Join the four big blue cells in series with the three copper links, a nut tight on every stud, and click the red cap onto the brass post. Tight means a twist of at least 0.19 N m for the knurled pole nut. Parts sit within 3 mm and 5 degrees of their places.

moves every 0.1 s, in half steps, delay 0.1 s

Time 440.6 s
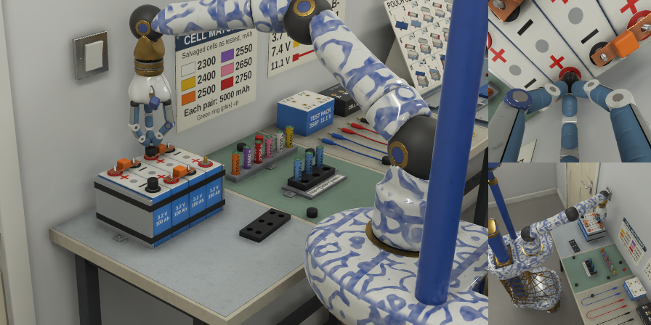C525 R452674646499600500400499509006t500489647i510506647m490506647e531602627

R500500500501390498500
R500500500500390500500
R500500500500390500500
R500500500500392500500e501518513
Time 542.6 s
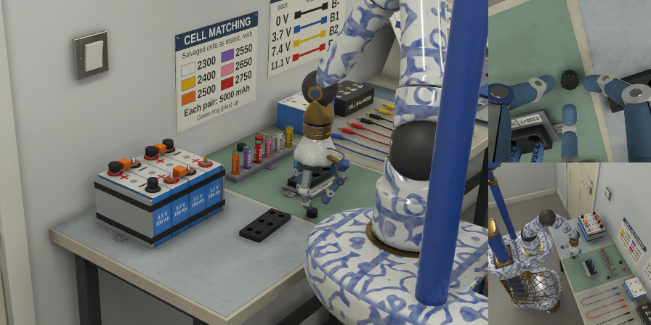C525 R540704637500600500400500493035t500474646i522513646m478512646e578573617

R500522500t500501500i499500500m501500500
Ri502502501m497502501
R501500498
Rt500500501i501500501m500500501
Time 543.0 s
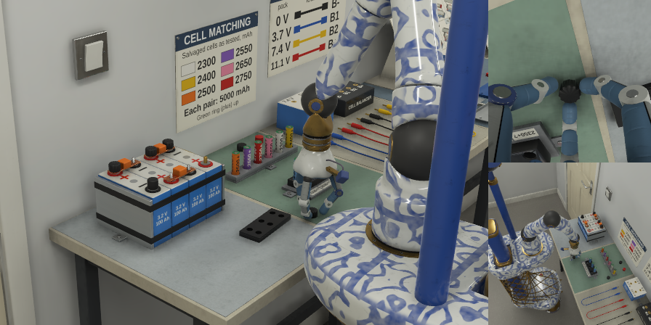C525 R540710637500600500400500493031t500476646i520512646m480511646e575575621

Rt500506501i494496501m506496501
Rt500511500i490494500m510494500
Rt500503499i498499499m502499499
Rt500505497i493496496m507496496
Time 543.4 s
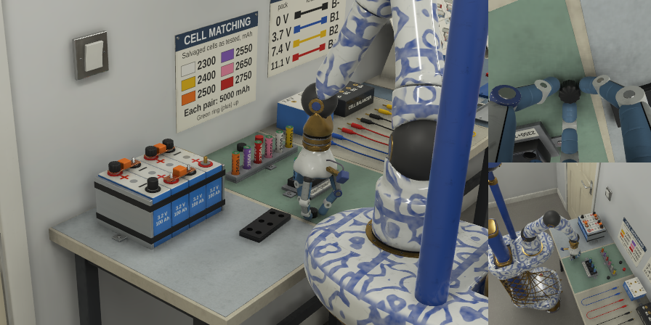C525 R540710637500600500400500493022t500481647i517510647m484509647e575575621

Rt500509495i488493493m513493493
Rt500513494i484491491m516491491
Rt500512495i485491492
hold
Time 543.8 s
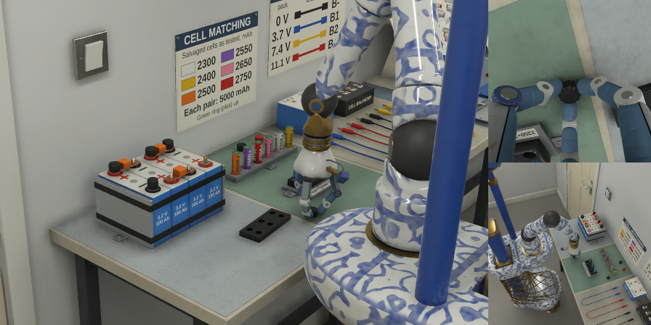C525 R540710637500600500400500493018t500483645i515509646m486508646e575575621

hold
R500476500
R500450500
R497424501502498501500
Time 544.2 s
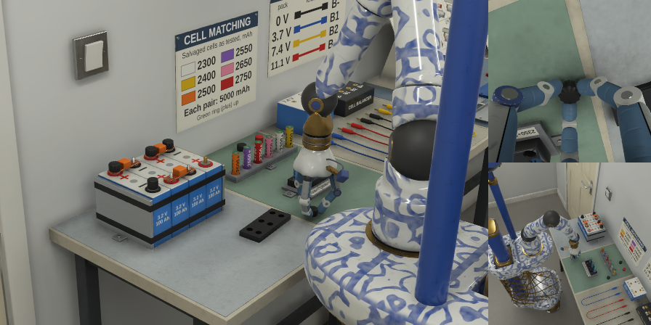C525 R540708637500600500400500493018t500483646i515509646m486508646e576574619

R488406500505494503500e535456427
R471398498512488508500
R452398498519482512500
R427410496529476518500
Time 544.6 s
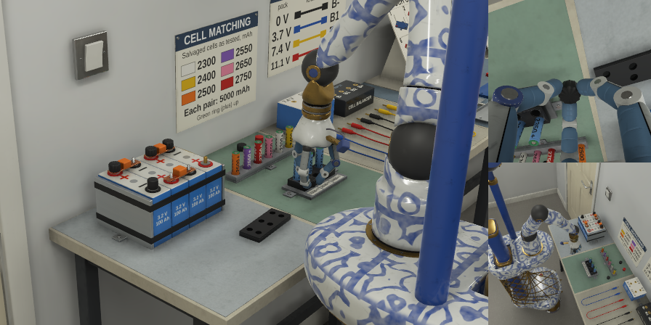C525 R537689637497600505401498488018t500483646i515509646m486508646e582565603

R408426496536472525500
R396446495537472528500
R393462496532470528500
R398476499520472520500
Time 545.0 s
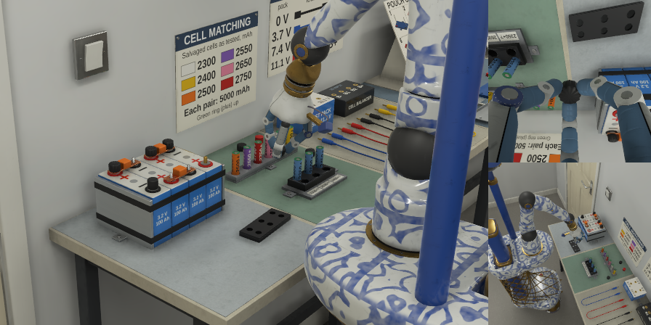C525 R518672637479594527406488468018t500483646i515509646m486508646e575558581

R409484501511476512500e497508550
R411488502507476504500e488512559
R400486500504474500500e476520570
R384484499502472494500
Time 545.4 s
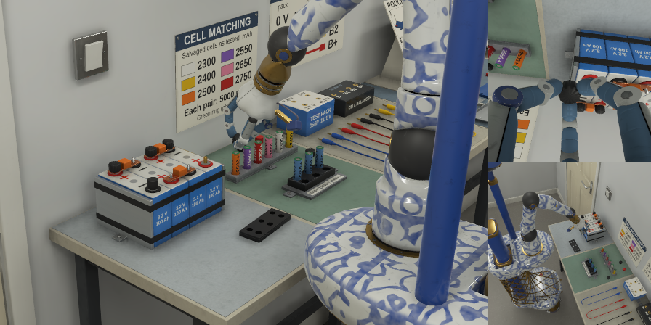C525 R495668637465588530417485447018t500483646i515509646m486508646e571561592

R379484503493472481500
R376484504485472471500
R379488503479474465500
R383494501479478463500
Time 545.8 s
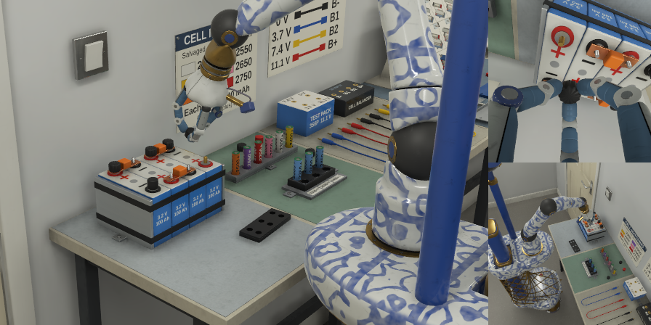C525 R472665637472594519426492433018t500483646i515509646m486508646e561571611

R395504501482482465500
R411516502487486473500
R435528501492492483500
R457536501495496492500
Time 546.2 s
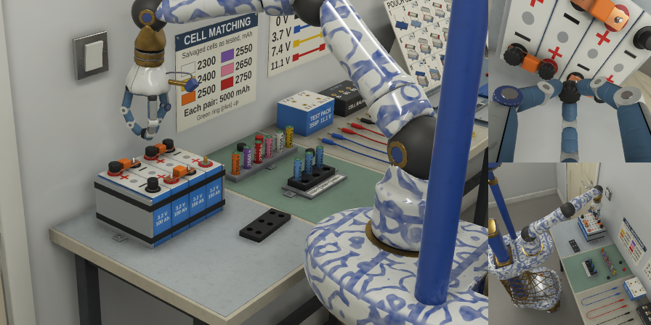C525 R450666637496600502436499423018t500483646i515509646m486508646e532594621

R480532501499498497500
R494524501
R500512500
R502504501
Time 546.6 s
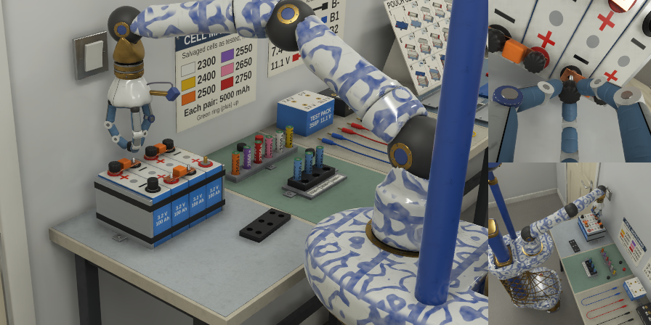C525 R444673636501600500438500422018t500483646i515509646m486508646e523603620

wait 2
R500498500
hold
R500498500
hold
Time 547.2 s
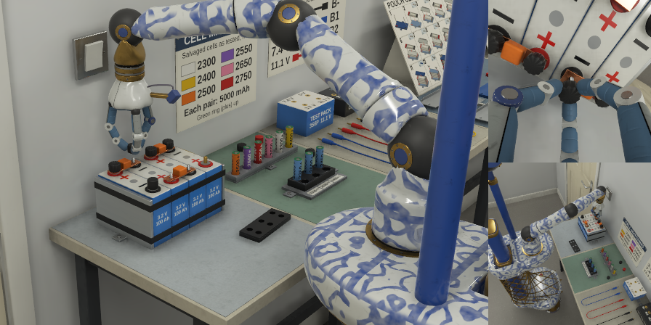C525 R444674637500600500438500422018t500483646i515509646m486508646e523603620

R500498500
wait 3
R500500500
R500504500
R499506497
R499508497
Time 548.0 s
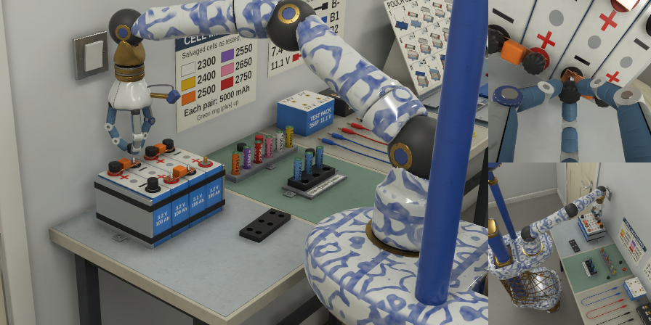C525 R444674637500600500438500422018t500483646i515509646m486508646e523603620

R499506497
R501506498
R501508498
R500510500
